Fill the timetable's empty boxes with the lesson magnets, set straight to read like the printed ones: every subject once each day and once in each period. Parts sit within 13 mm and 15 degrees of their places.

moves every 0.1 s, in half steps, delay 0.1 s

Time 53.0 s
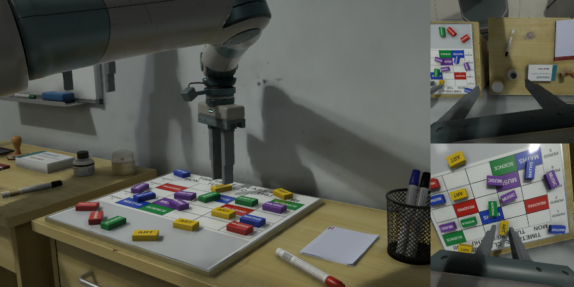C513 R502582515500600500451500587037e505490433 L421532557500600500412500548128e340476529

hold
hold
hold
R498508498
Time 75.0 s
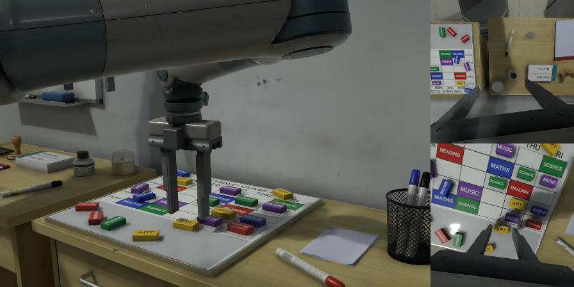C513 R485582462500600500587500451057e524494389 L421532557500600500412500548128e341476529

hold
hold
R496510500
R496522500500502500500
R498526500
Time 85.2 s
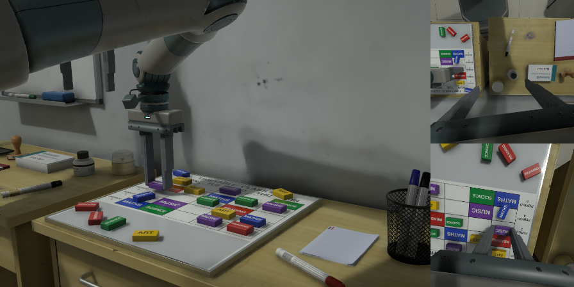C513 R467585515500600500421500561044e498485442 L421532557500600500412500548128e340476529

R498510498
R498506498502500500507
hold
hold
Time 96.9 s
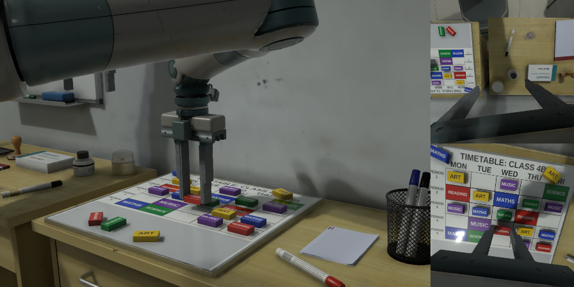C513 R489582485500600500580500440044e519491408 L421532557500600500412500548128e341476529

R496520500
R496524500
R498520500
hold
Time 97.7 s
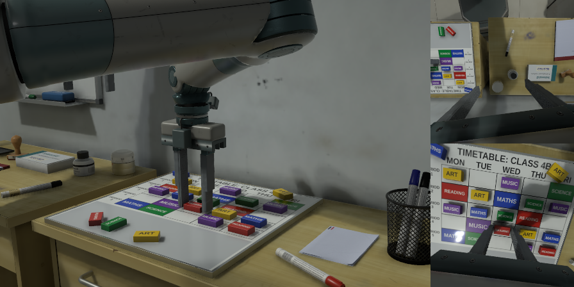C513 R489587485500600500581500441051e519494409 L421532557500600500412500548128e341476529

R496494500
R498476500
R496460498500502500500
R491456487500510500500
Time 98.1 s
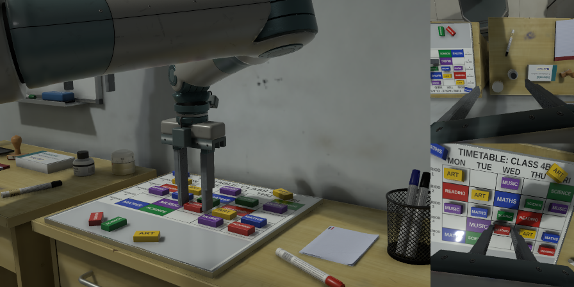C513 R488584485500600500581500441051e519493409 L421532557500600500412500548128e341476529

R482466472500522500486
R465476443500546500500e509482467
R449480415500568500500e512482453
R435486392500586500500e515486441
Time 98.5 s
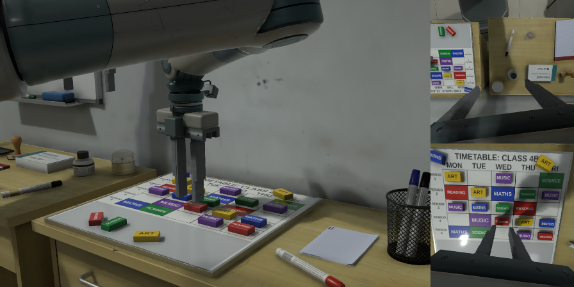C513 R484579477500600500565500424037e520489403 L421532557500600500412500548128e341476529

R427494384500594500500e515494441
R428506382498594500500e512502449
R431514388498590502500
R445518411498572502500
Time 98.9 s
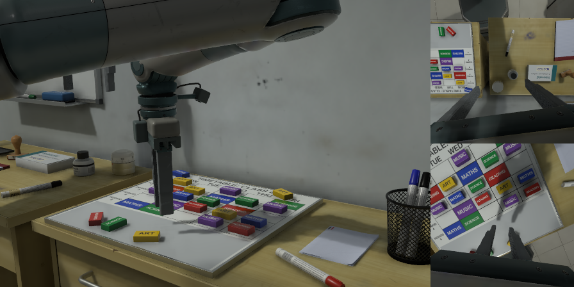C513 R471580456500600501511501401037e523489393 L421532557500600500412500548128e341477529

R461518439498550502500
R479512466498526500500
hold
R495500494500504500500
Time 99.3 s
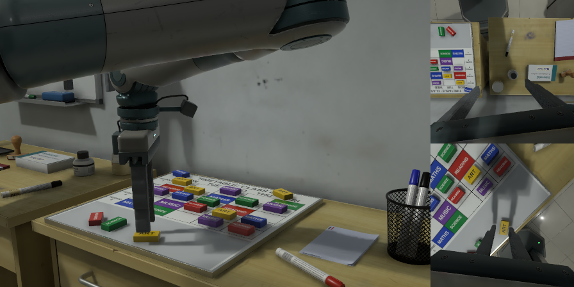C513 R468582450500600500495500400037e523491390 L421532557500600500412500548128e341477529

hold
hold
R498498500
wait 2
R496498502
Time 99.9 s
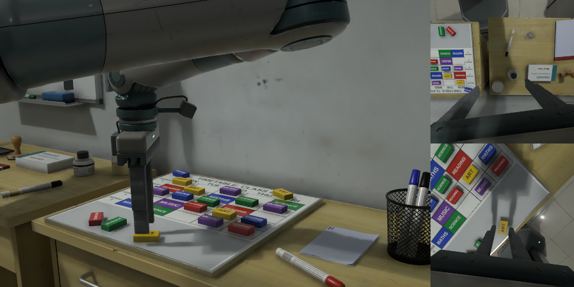C513 R468582450500600500494500400037e523491390 L421532557500600500412500548128e341477529

hold
hold
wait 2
R502502498
R504506496500498500500
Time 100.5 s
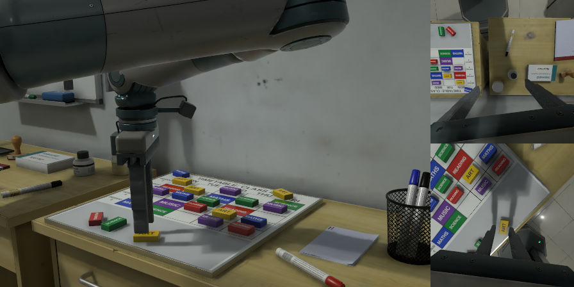C513 R467582450500600500495500400037e523491390 L421532557500600500412500548128e341477529

R504512496
R502518498
R498520500
R498516500500500500493
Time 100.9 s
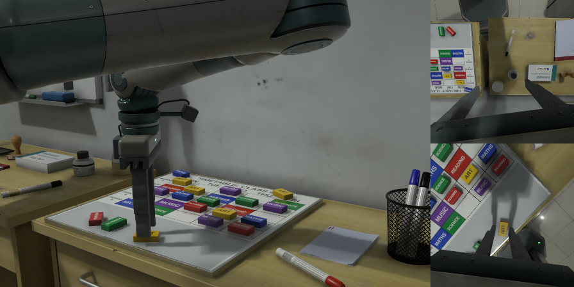C513 R468585450500600500495500400037e524493390 L421532557500600500412500548128e341477529

R498510500
hold
hold
R498498498500500498492
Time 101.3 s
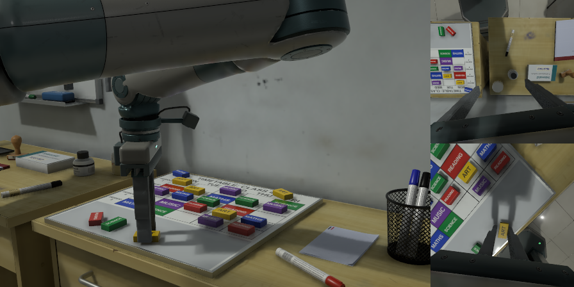C513 R468587450499600500495500400030e524494390 L421532557500600500412500548128e341477529

hold
R498496502
R498480502
R498460502
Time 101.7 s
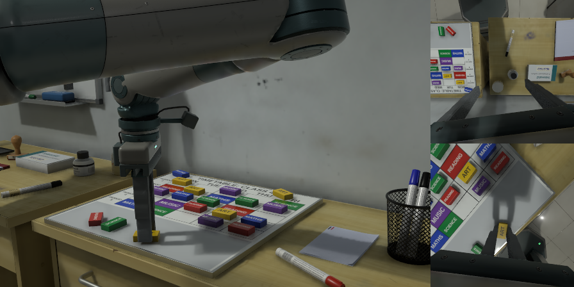C513 R468586450500600500495500400024e524493391 L421532557500600500412500548128e341477529

R503456510500508500500
R512464527500518500500e495476512
R529476561500538500497e491484533
R547484592500556500500e488488551
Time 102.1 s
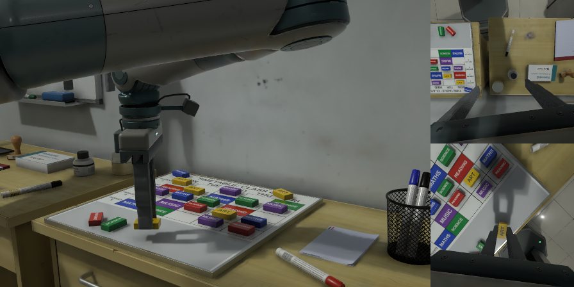C513 R470580453500600500489500401024e523490391 L421532557500600500412500548128e341476529

R557496613500570500500e484498567
R559506615500572500500e482502573
R547514592502558498500
R531516563502540498500
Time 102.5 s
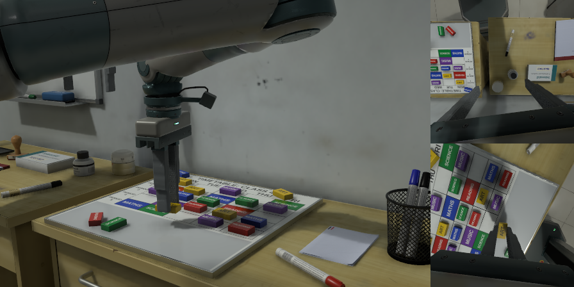C513 R479580471499600499452499412024e521489402 L421532557500600500412500548128e341476529

R515512533502522498500
hold
hold
hold
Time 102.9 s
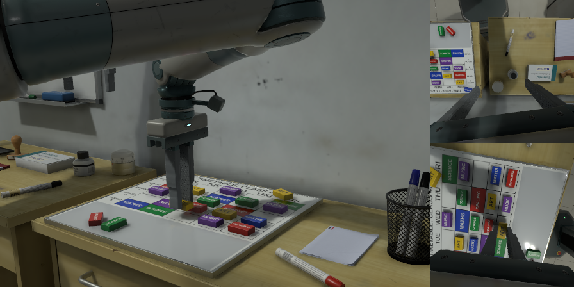C513 R482582477500600500441500419024e520490405 L421532557500600500412500548128e341476529

hold
hold
hold
R498498496
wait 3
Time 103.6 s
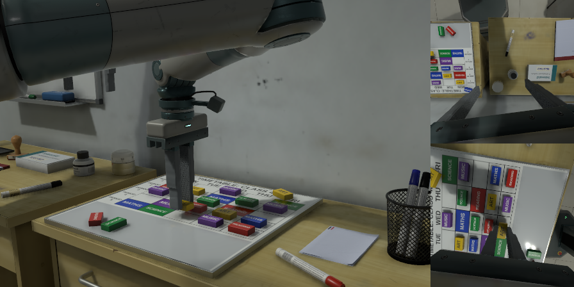C513 R482582477500600500441500419024e520490404 L421532557500600500412500548128e341476529

R498508498
R498518496
R498524496
R498520496
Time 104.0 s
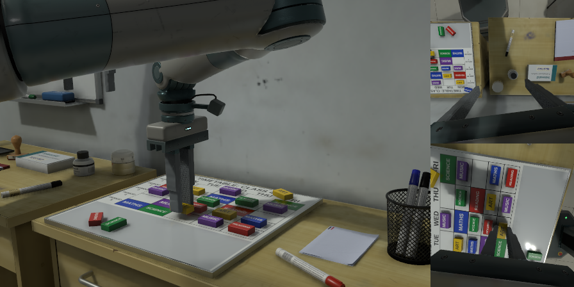C513 R482585476500600500441500419024e520492404 L421532557500600500412500548128e341476529

hold
R498504500500498500506
hold
hold
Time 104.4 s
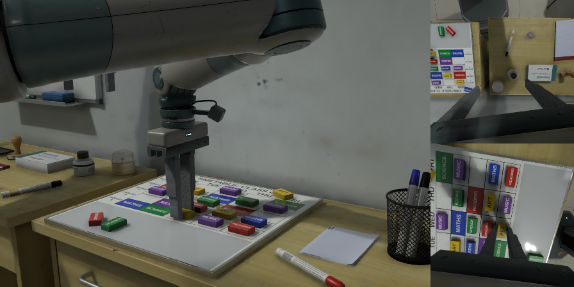C513 R482587476500600500441500419030e520493405 L421532557500600500412500548128e341476529

hold
R498494500
R498476498
R494458498
R483456493
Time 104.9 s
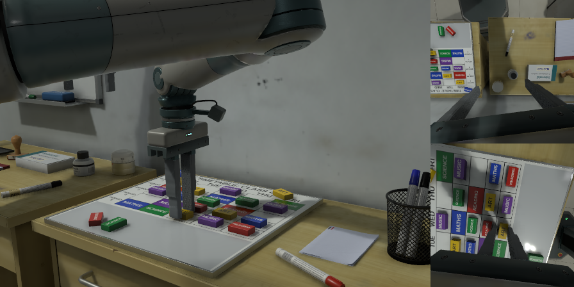C513 R482585476500600500442500419030e520492404 L421532557500600500412500548128e341476529

R465464487500502500527
R428476474e490480519
R391482463e487478531
R365494453e480484551
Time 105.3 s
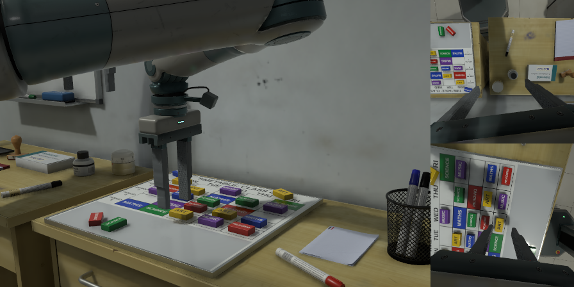C513 R472579473500600500441500419057e519488406 L421532557500600500412500548128e341476529

R362506450
R387516459
R422518469
R457514482500502502500
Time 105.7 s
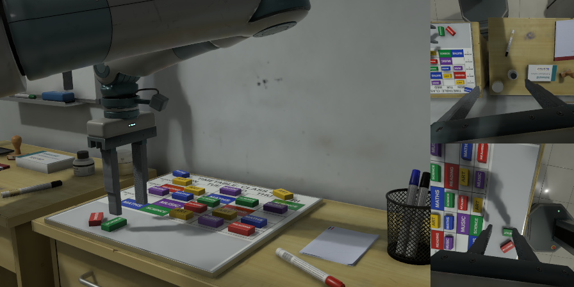C513 R454581466501600500441500419057e515488415 L420532557500600500412500548128e341476529

hold
hold
hold
hold
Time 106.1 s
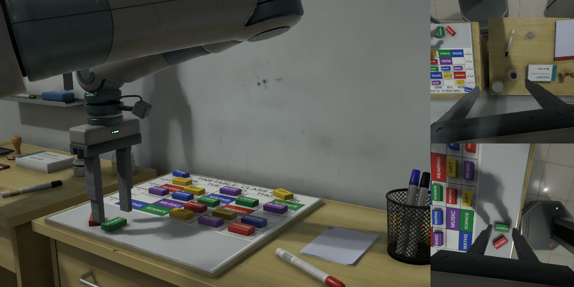C513 R451582465500600500440500420057e515488416 L421532557500600500412500548128e341476529

R500510500
R502522500
R502526500
R500520500500500500493
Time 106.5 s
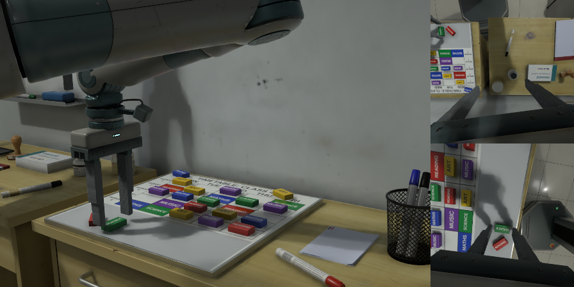C513 R451585465500600500440500420057e515490416 L421532557500600500412500548128e341476529

R498512498
hold
hold
R498498500500500498491
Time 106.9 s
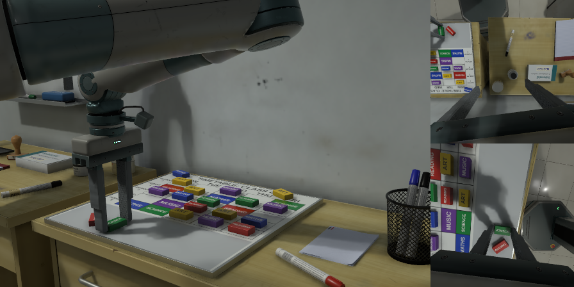C513 R451587465499600500440500420043e515492417 L421532557500600500412500548128e341476529

hold
R500494500
R500478500
R500462500500502500500
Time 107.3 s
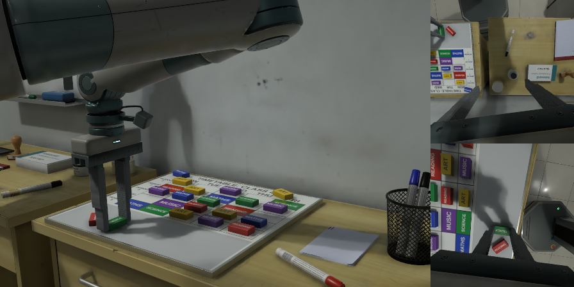C513 R451586465500600500440500420044e515491417 L421532557500600500412500548128e341476529

R501458510500512500500
R504466522500526500500e494476505
R510476551500556500500e486482523
R516482576500582500500e483488533
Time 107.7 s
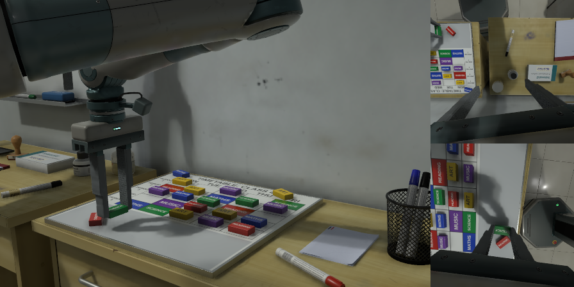C513 R452580470500600500425500434044e514487417 L421532557500600500412500548128e341477529

R520486594500604500500e476496546
R522490602500612500500e474498550
R523496604500616500500e471504554
R523502604502618498500e467506557
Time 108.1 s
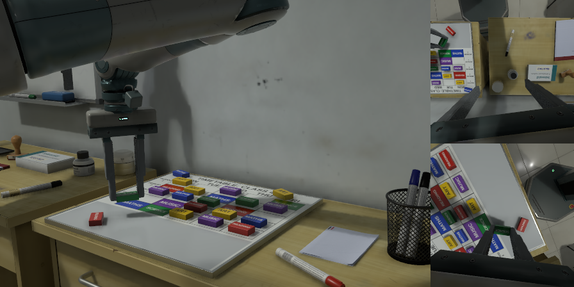C513 R456579488499600499400499493044e510486425 L421532557500600500412500548128e341476529

R524508602502616498500e465510559
R522514596502608498500e465514557
R518516578502586498500
R512516553502562500500
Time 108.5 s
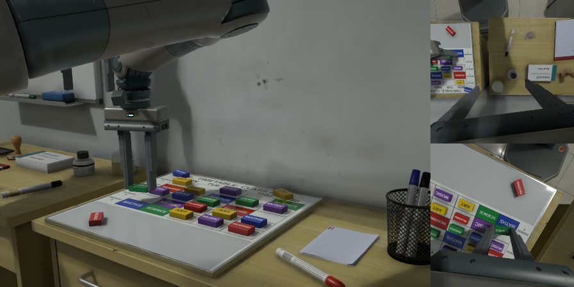C513 R459581502500600499411500546044e504488434 L421532557500600500412500548128e341476529

R506510529502534500500
hold
hold
hold
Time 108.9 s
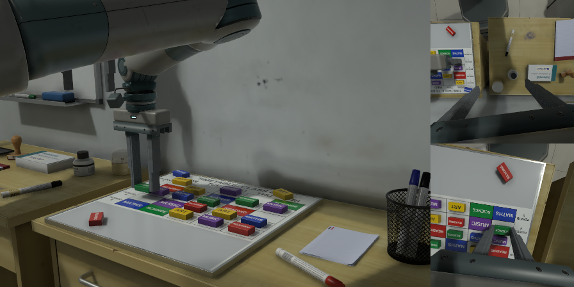C513 R460582506500600500419500559044e503489436 L421532557500600500412500548128e341476529

R498510498
R498522500500502498500
R498526498
R500520500
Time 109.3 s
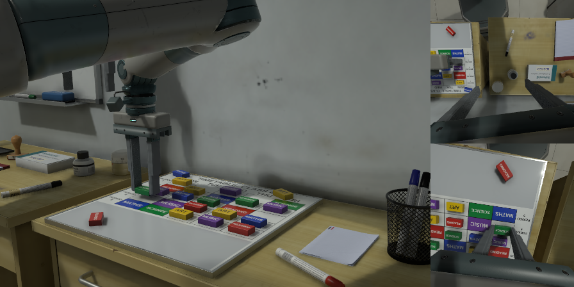C513 R460586506500600500420500560044e503491437 L421532557500600500412500548128e341476529

R500510498
R498504498500500500507
hold
hold
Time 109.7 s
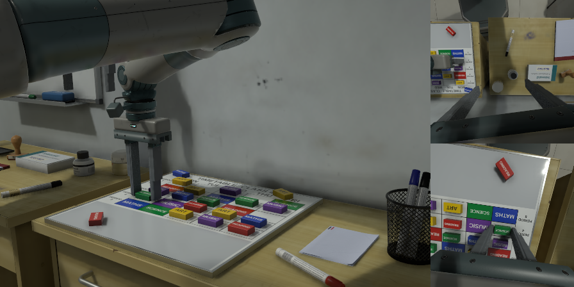C513 R460587506500600500420500560051e503492437 L421532557500600500412500548128e341476529

hold
R500494500
R500476500
R498460498502502500500
R493456487502508500500
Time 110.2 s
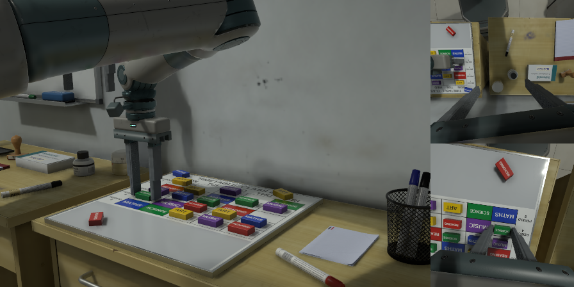C513 R460584506500600500420500560051e503490437 L421532557500600500412500548128e341476529

R484466473500516500506e505474486
R466476445500536500500e507474483
R451482418500554500500e510470477
R438486397500568500500e514474471
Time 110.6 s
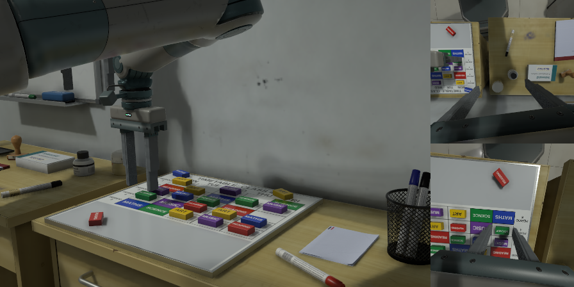C513 R457580500500600500428500570057e504485433 L421532557500600500412500548128e341476529

R433494386500576500500e512480475
R433506386500576502500e510484479
R437514392498574502500e505496490
R451518416498558502500e502500496
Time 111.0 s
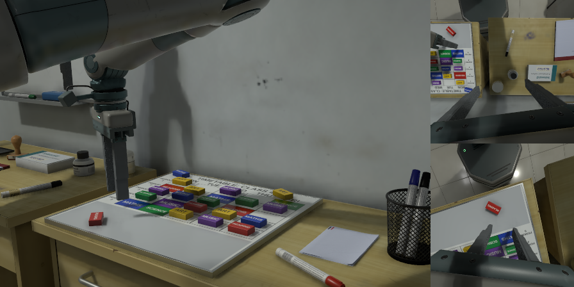C513 R446579482501600501464499593057e506481429 L420532557500600500412500548128e341476529

R465518441498540502500e502508500
R481512466500522502500e502512500
hold
hold
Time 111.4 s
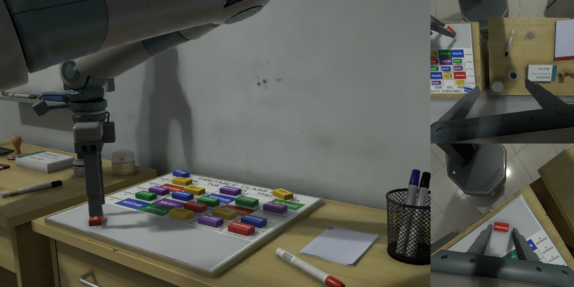C513 R441582472500600500487500599057e507482429 L421532557500600500412500548128e341476529

hold
R498498500
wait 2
R498510500
R498520500500498498500
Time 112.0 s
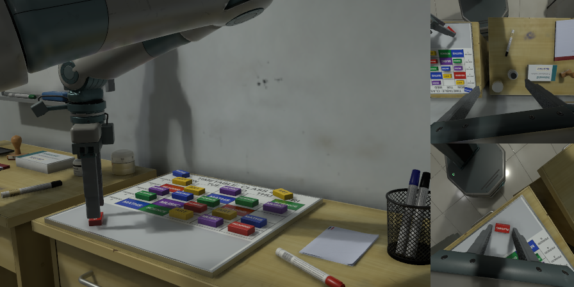C513 R441582472500600500487500599057e507483429 L421532557500600500412500548128e341476529

R498524500
R498520500500500500493
R498512498500500500500
R500506498
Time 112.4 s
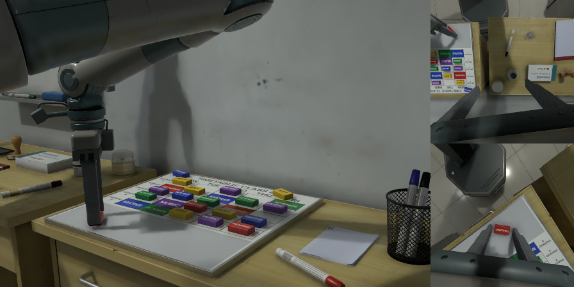C513 R441586472500600500486500599050e507485430 L421532557500600500412500548128e341476529

hold
R498500500500500500492
hold
R500496498
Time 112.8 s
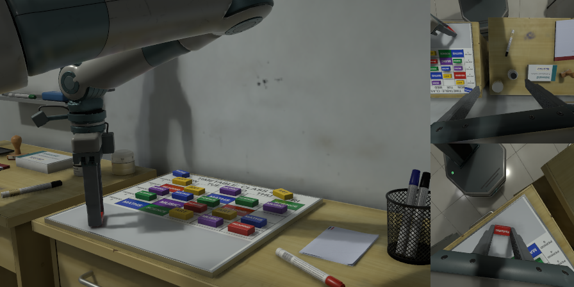C513 R441587472500600500486500599044e507485431 L421532557500600500412500548128e341476529

R498478498
R500460500500500500497
R509458509500496500500
R524468522500488500500
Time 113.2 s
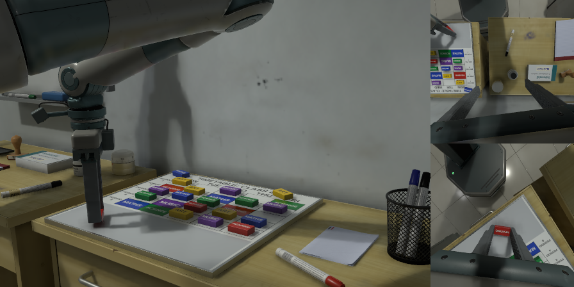C513 R441583472500600500486500599044e507483429 L421532557500600500412500548128e341476529

R552478548500476500500e507492485
R578482573500464500500e509500485
R599486588500458500500e507508491
R608490597500454500500e504514498
